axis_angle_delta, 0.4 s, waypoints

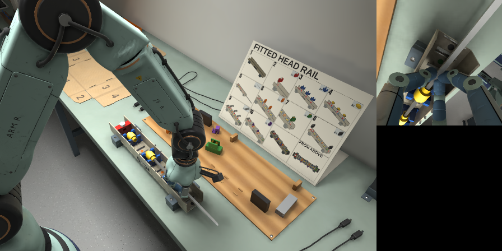R 338 -147 47, 2 13 -99, -98 22 1, 1, tips 0 -12 146, 3 4 145, -7 4 144. Base. Camera -44 -484 752, 57 46 -67, 61 -79 -2

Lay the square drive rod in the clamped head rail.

position: -0.1 0.0 0.0; gripper: 0.8; thumb: 0.0 -0.4 0.1; index: 0.4 0.2 0.1; middle: -0.4 0.2 0.1
base: -0.1 0.0 0.0
